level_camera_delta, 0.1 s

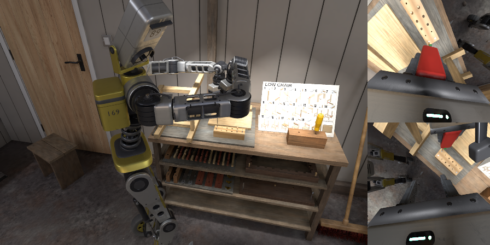R 177 543 1066, -22 94 27, 79 0 61, 58. L 166 641 1217, -1 100 2, -86 0 -50, 42. Base. Camera 1620, -2 53 85, 100 4 0

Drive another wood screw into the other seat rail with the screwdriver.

R501501500500500500500 L499508501500500501490
